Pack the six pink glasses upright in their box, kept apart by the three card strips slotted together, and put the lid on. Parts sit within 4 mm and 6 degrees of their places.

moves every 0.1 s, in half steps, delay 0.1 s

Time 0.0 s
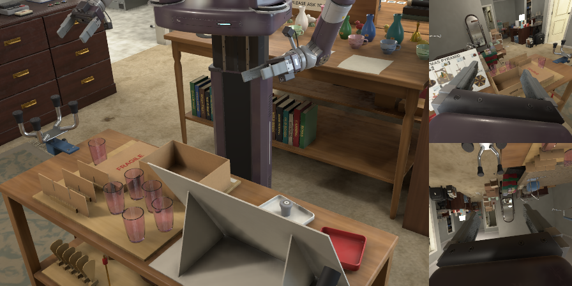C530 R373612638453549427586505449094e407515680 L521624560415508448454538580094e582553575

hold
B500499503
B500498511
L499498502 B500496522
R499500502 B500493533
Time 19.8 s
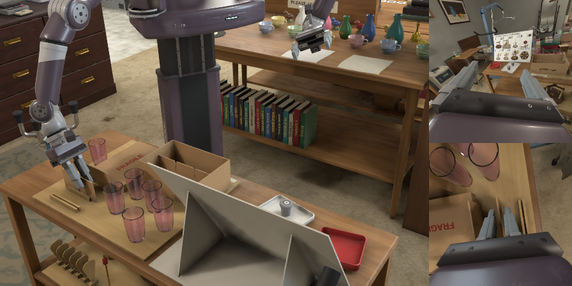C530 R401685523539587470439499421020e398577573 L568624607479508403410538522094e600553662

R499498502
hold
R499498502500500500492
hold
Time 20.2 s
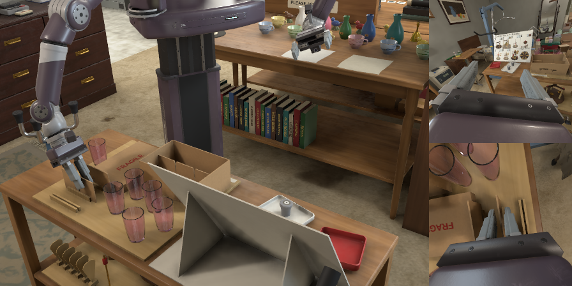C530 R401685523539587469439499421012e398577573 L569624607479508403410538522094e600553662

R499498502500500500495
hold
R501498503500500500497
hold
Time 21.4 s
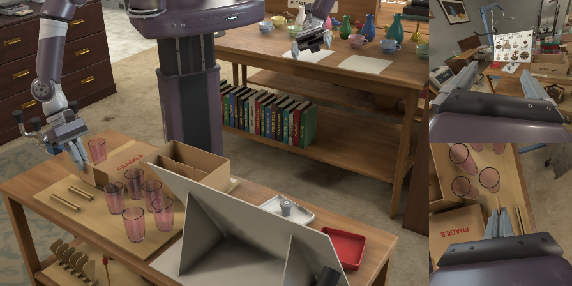C530 R407665519533587464429498429006e404556572 L568624607479508402410538522094e600553662

R557460460501536503500
R558474458499536502500
R557484460499536502500
R556490461499536502500
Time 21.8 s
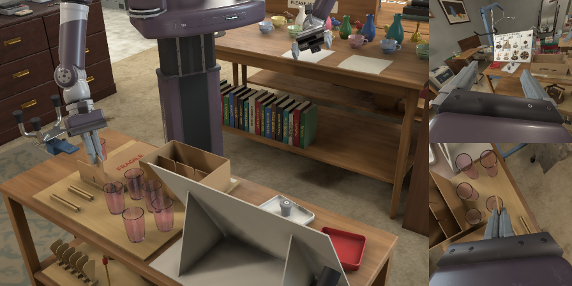C530 R420659510521588457413497451006e418549569 L569624607479508402410538522094e600553662

R556492461498536504500
R557496466498536504500
R555498474497536501500
R556498487497536501500
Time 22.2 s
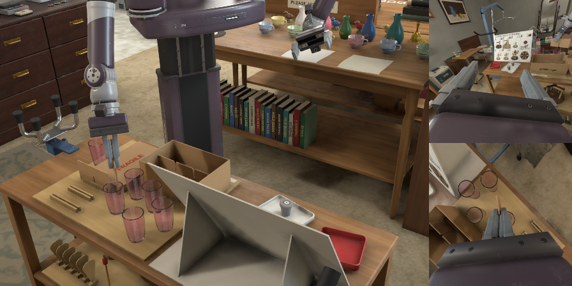C530 R433658502507588452403496477006e432550568 L569624607479508402410538522094e600553662

R555498498499536502500
R556500512500536500500
R556502522498536499500
R554500532498536499500
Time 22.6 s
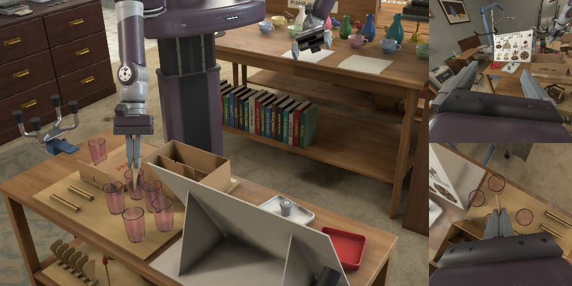C530 R446658503494587451400496505006e445554575 L569624607479508402410538522094e600553662

R553502539498536499500
R554504541498536499500
R554504541499536497500
R554502541499536497500
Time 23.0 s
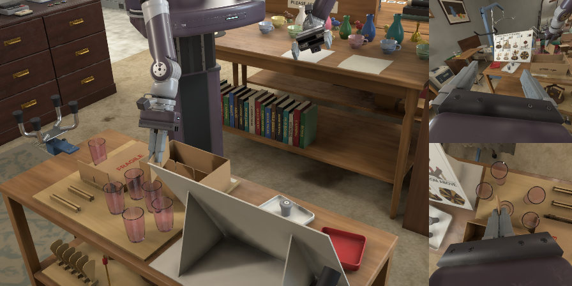C530 R458659512482587454406498533006e456558584 L569624608479508402410538522094e600553662

R554502541498536499500
R550502540498534499500
R545504537499530497500
R533502525499522497500
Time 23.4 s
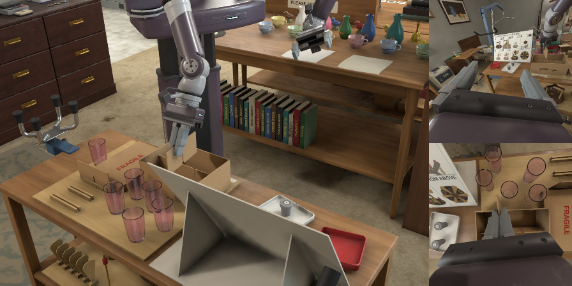C530 R470660521472586458417500556006e465560587 L569624607479508402410537522094e600553662

R520500515501514498500
R508498508e505510509 Le502500501
hold
hold
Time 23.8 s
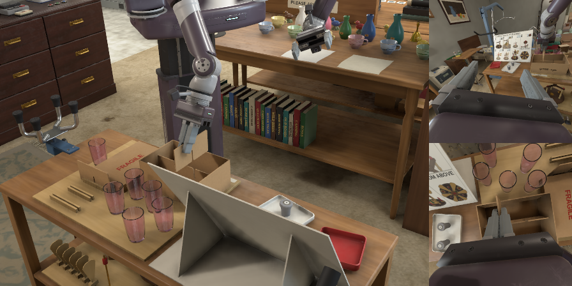C530 R473660523470587461421500561006e466561589 L569624607479508403410538522094e600553662

hold
R497500501
hold
R497500501
R496500500
R496500500
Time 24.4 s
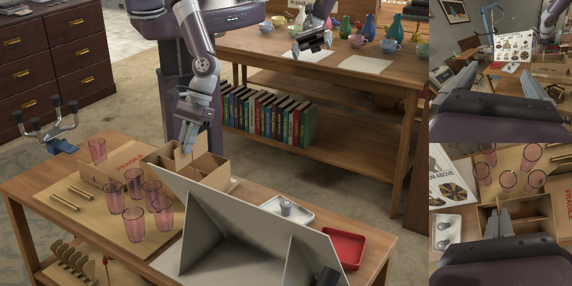C530 R473660523470587461421500561006e466561589 L569624608479508403410538522094e600553662

hold
hold
R501508503
R505516504
R505522504498500499500
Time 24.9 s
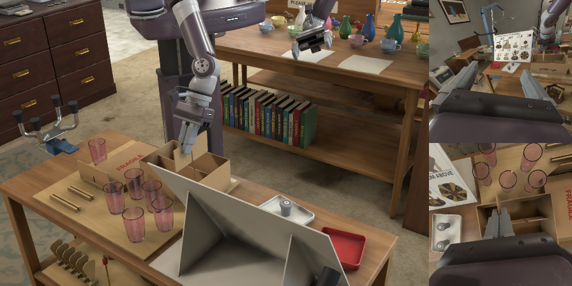C530 R473662523470587461421500561006e467563588 L569624608479508402410538522094e600553662

R501526503
R497530501
R498530499
R497534501
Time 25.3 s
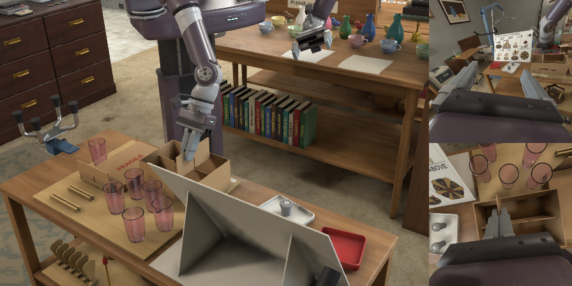C530 R474668523470587460421500561006e468569587 L569624608479508402410538522094e600553662

R497538501
R497542501
R497544501
R497544501
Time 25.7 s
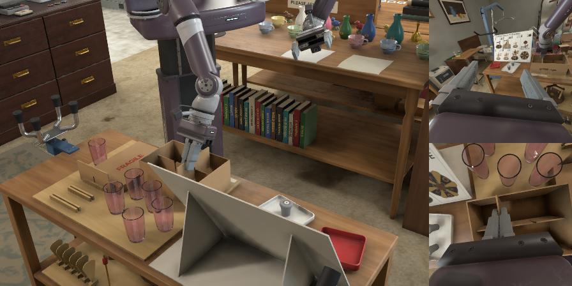C530 R474676523470587461421500561006e468576586 L569624608479508402410537522094e600553662

R496540500
R496530500e504522491 Le502500501
R497520501
R497510501
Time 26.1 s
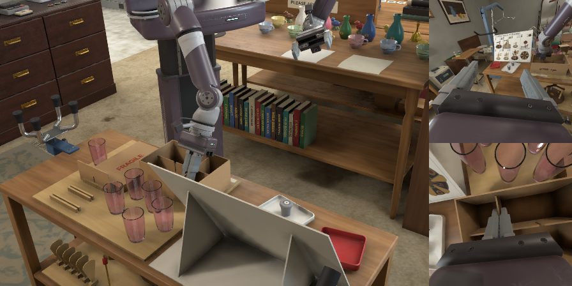C530 R474684523470587460421500561006e469581585 L569624608479508403410537522094e600553662

hold
hold
hold
R497510503502500501514
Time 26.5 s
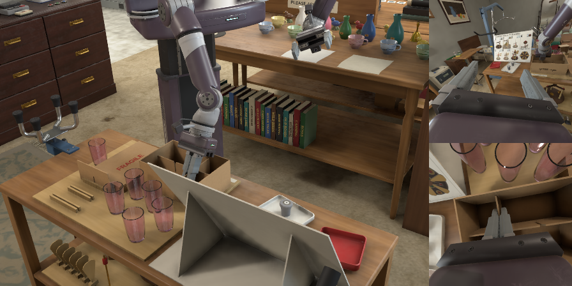C530 R474684523470587460421501561006e469581585 L569624608479507402410538522094e600553662

hold
hold
hold
R498494504
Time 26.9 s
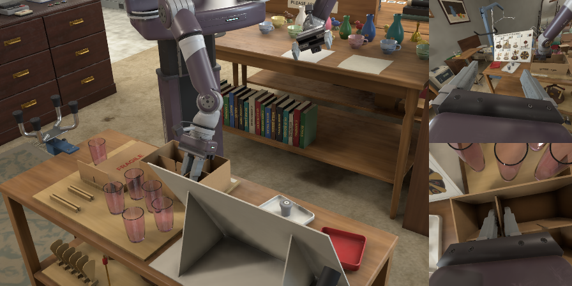C530 R474685523470587461421500561020e469582584 L569624607479508403410537522094e600553662

R498482504
R497466501
R491454496500496500500
R478452495502490501500
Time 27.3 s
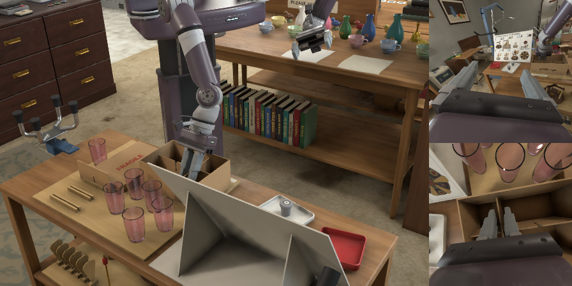C530 R473679523470587460420500560020e469576585 L569624607479508403410537522094e600553662

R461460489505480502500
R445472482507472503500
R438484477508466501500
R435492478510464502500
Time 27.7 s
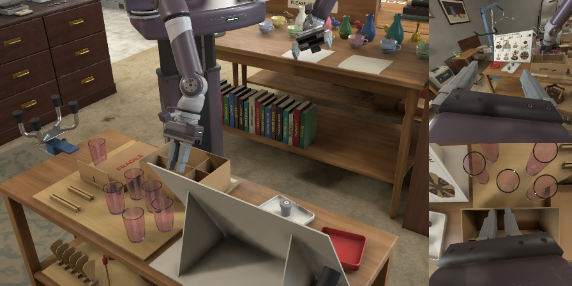C530 R463672519477588459410496542020e460567583 L569624608479507403410538522094e600553662

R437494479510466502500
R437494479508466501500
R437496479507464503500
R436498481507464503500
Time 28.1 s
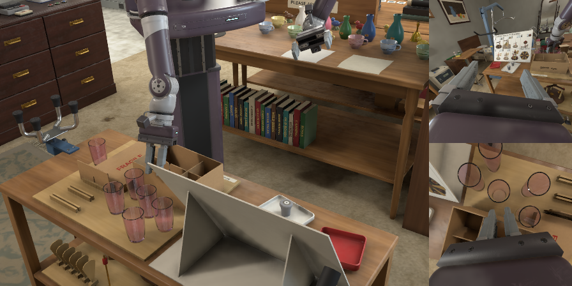C530 R449672514486591460402492516020e450563576 L569624607479508403410538522094e600553662

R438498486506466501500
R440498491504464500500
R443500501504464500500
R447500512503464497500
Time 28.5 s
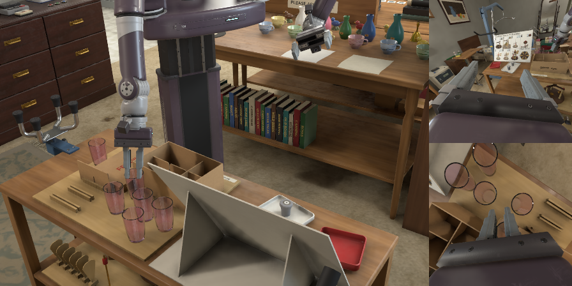C530 R436672512496592461401491488020e438559569 L569624607479508403410538522094e600553662

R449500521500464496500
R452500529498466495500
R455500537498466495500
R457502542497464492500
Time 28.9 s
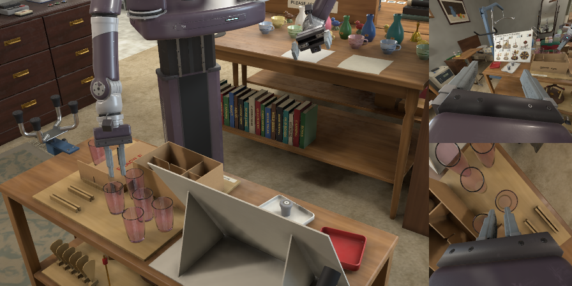C530 R425672517509592462408493462020e426557571 L569624607479508403410538522094e600553662

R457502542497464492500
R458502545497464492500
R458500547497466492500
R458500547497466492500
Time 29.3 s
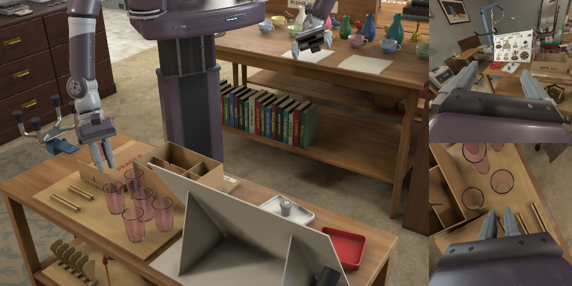C530 R415673527524590464421497438020e412558575 L569624607479508403410538522094e600553662

R461500544497468492500
R465500539499470493500
R476500531498478495500
R484500521499486497500
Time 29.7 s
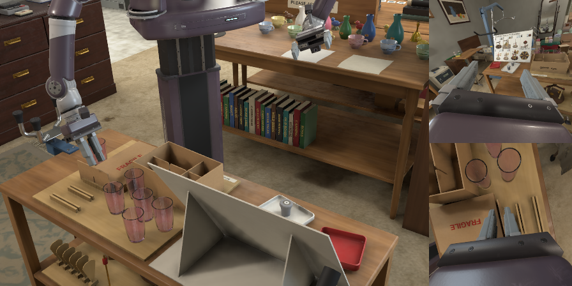C530 R408673535536588469437499423020e402560578 L568624607479508403410538522094e600553662

hold
hold
R501500503
hold
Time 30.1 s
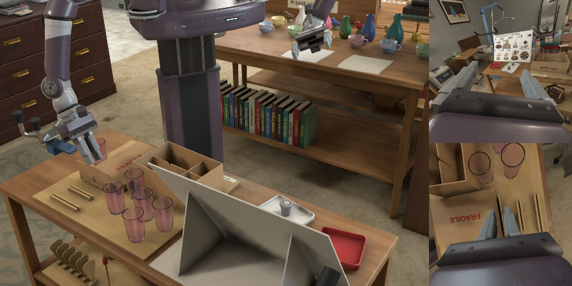C530 R407673536537588470439499421020e401560578 L569624607479508403410538522094e600553662

R500500500
R508508492501500498500
R515520487
R511534490
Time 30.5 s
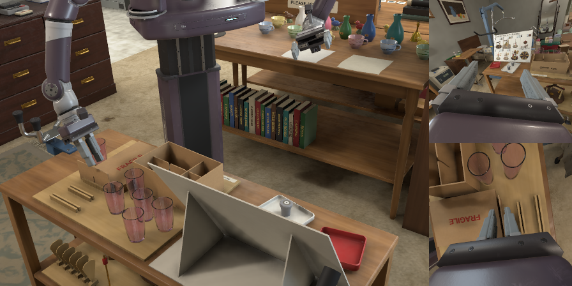C530 R408676535538588471439500421020e402563577 L569624608479508403410538522094e600553662

R506542496
R502540501
R499530502498500499500
R499514502
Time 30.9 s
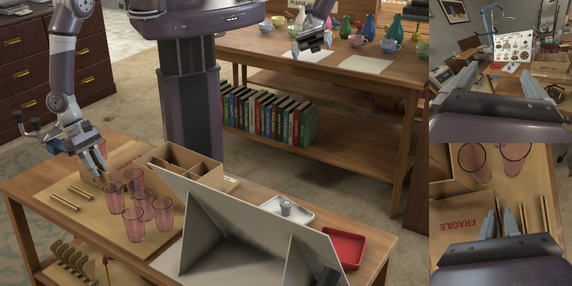C530 R409684534539587471439500421020e402571576 L569624607479508403410538522094e600553662

hold
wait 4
R501498503
hold
hold
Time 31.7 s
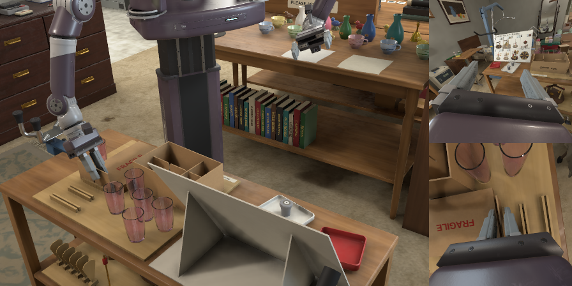C530 R409685534538587470439500421020e402571576 L569624607479508403410538522094e600553662

hold
R499498502500500500492
hold
R501498503500500500495
hold
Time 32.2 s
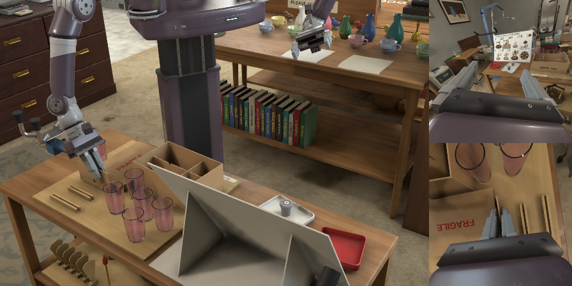C530 R409685534538587470439500421007e402571576 L569624607479508403410538522094e600553662

R500498500500500500497
hold
R499490502
R499474502
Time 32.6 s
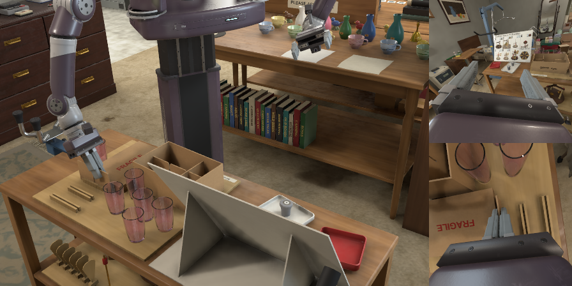C530 R409684534538587470439500421006e402571576 L569624607479508403410538522094e600553662

R502454501500502500500
R506432501502504501500
R516420494504512502500
R527420488505524502500
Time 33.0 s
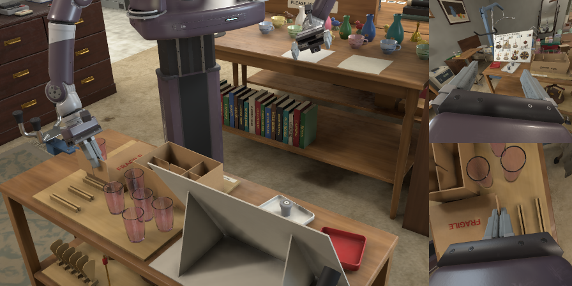C530 R411671533536588469435500424006e404557577 L568624607479508402410538522094e600553662

R536432483505530502500
R541452481507534503500
R542470479507536505500
R541480481507536505500
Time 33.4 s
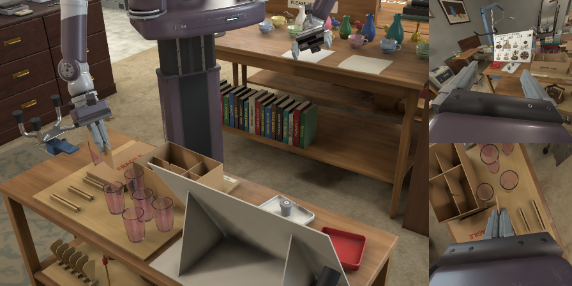C530 R420660529525591466418501443006e416545576 L569624607479508402410538522094e600553662

R539488480507536505500
R540494483507536505500
R540496485505534504500
R541498487503534503500
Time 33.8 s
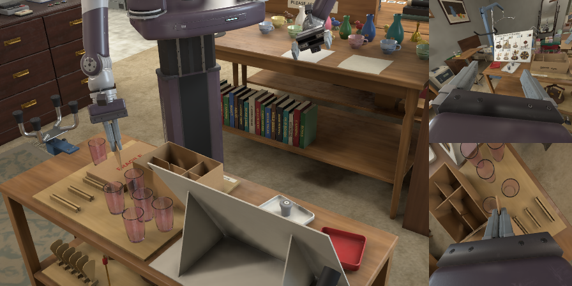C530 R429658525512593465405500468006e427542574 L569624607479508402410538522094e600553662

R540498494502536505500
R539498500500536504500
R538500504497536503500
R538500508495536502500
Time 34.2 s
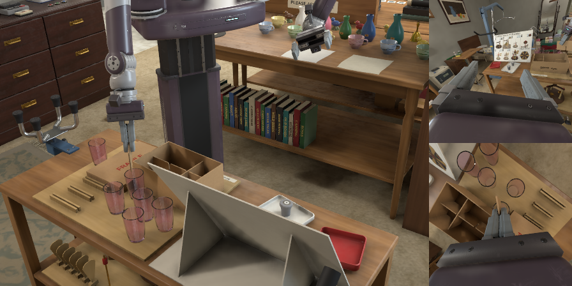C530 R438658524500593463400498495006e439544578 L569624607479508402410538522094e600553662

R537500514495536502500
R537500516495536502500
R536502518493536501500
R535502520493536501500e535518531 Le502500501
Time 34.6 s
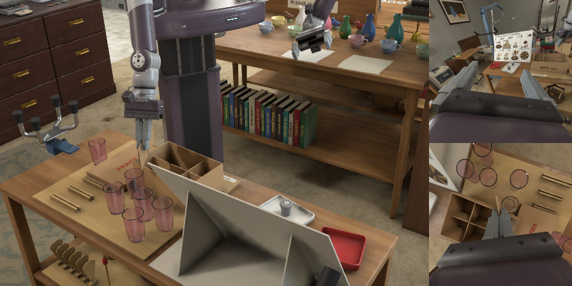C530 R447659527488591461403498523006e447549589 L569624607479508402410538522094e600553662

R535502520493536501500
R535502520493536501500e538506508
R534502522493534501500e539502502
R531500518493532501500e537502501
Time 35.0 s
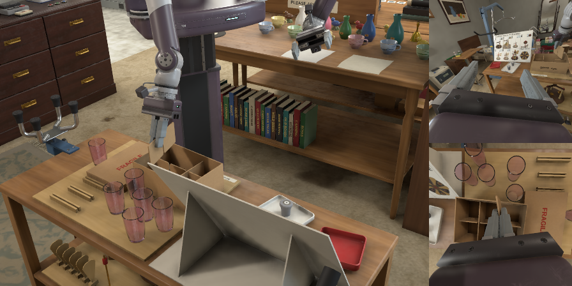C530 R455659531477589460413499548006e456551591 L569624607479508402410538522094e600553662

R526500516494526499500e530504500
R517498512496518500500e521502498
R508500508498510499500e512502497
R501500503
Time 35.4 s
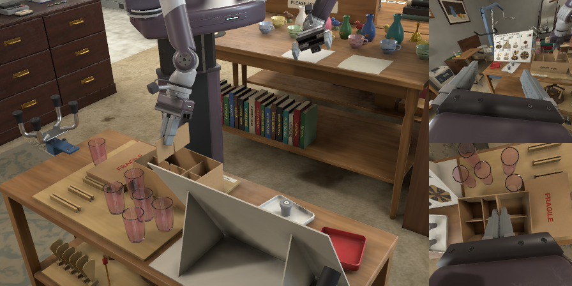C530 R460659534471588461421501561006e461552591 L569624608479508402410537522094e600553662

R497500501500500500500
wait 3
R497498501
R496498500
hold
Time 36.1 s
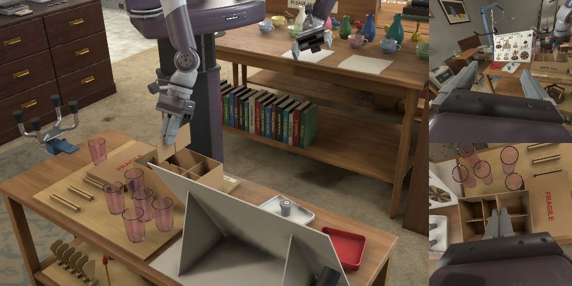C530 R460660534471588461421501561006e461552591 L569624608479508403410538522094e600553662

hold
hold
R488498497500504500500
R479498493500508500500
R475500493498508499500e492500488
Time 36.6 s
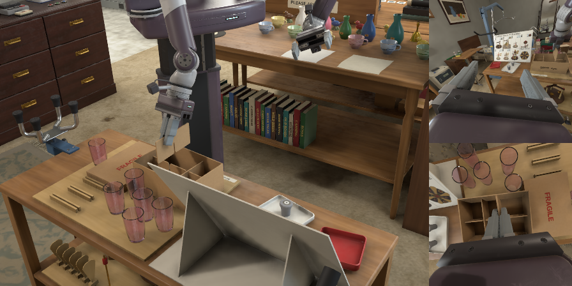C530 R458659533470588462422501563006e460552590 L569624608479508403410537522094e600553662

R476500494498508499500e495498487
R486498496e497500492
Re499502497
hold
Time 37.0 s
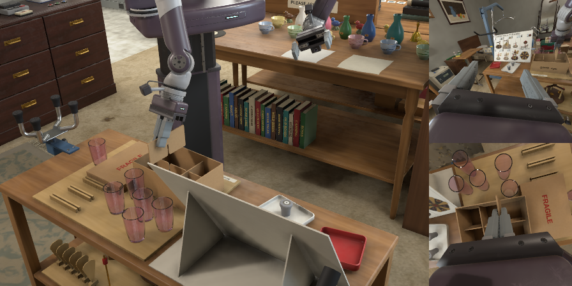C530 R455660531469587463425501566006e459551589 L569624607479508403410538522094e600554662

hold
R497508501
R497520501
R500524500
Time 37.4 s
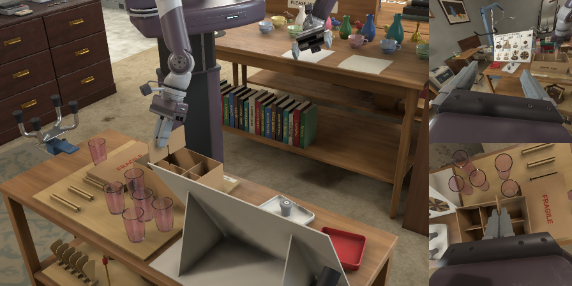C530 R455661532469587463425501566006e459553588 L569624608479508402410538522094e600553662

R500526500
R499528502
R497530503
R497534501
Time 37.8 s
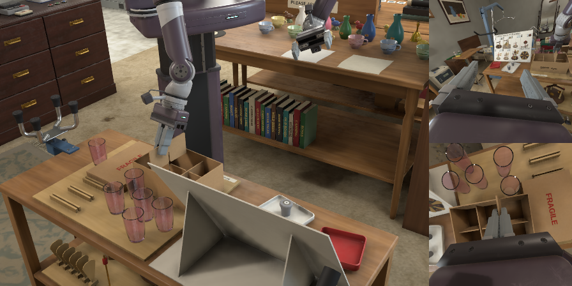C530 R455667531469587463425501566006e460559587 L569624607479508403410538522094e600553662

R497538501
R499542502
R499544502
R497542501
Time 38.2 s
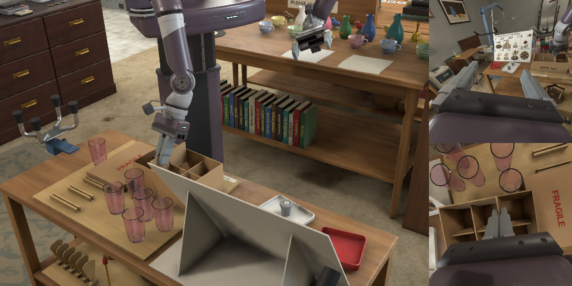C530 R455676531469588463425501566006e460567586 L569624608479508402410538522094e600554662

R497538501
R497530501
R497520501
R497510501
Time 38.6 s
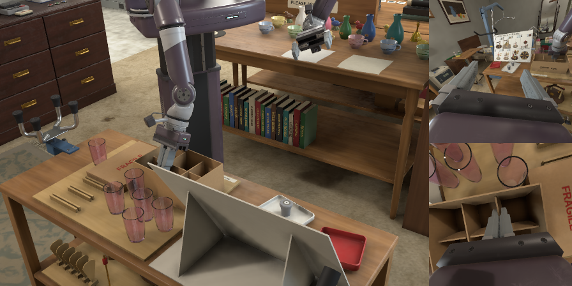C530 R455683531469587463425501566006e460573585 L569624608479508403410538522094e600553662

hold
hold
R497504503
R497504503502500501514
hold
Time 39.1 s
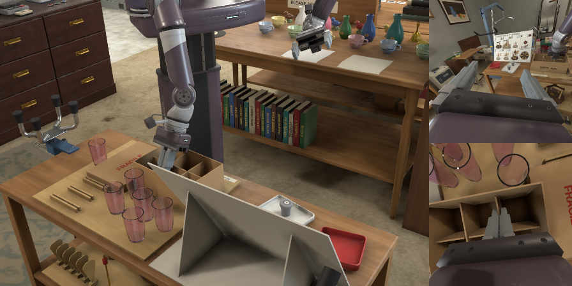C530 R455684531469587463425501566006e460573585 L569624608479508402410538522094e600554662

R497502503
hold
R497494503
R497484501
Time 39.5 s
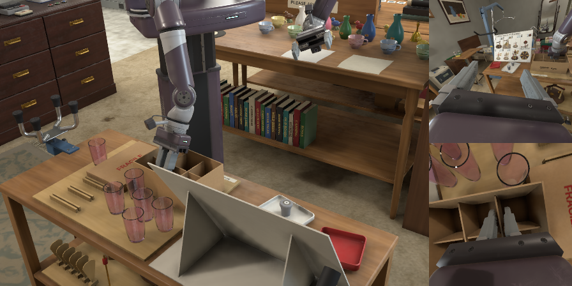C530 R455684531468588463425500566020e460573585 L569624607479508403410538522094e600553662

R498470499
R499454497500498500500
R496446494500494500500
R490450478500484500500
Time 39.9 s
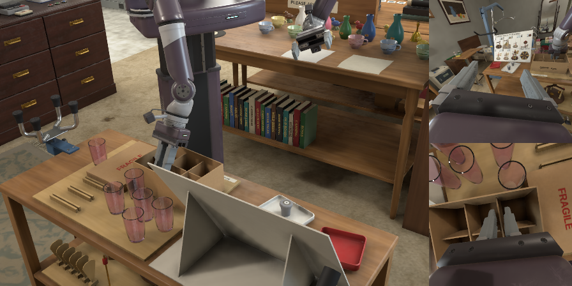C530 R455677531469587463424501565020e460565586 L569624607479508403410538522094e600554662

R486458461501472498500
R485470454502468496500
R484482452502466496500
R484488452501466498500
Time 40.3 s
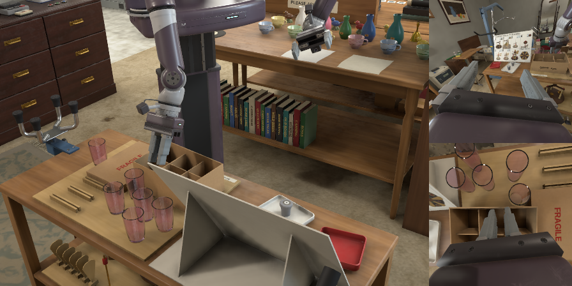C530 R452668522478588458412501548020e454560583 L569624608479508403410538522094e600553662

R486490452501464498500
R487494455501464498500
R487496455502466496500
R484498456502466496500
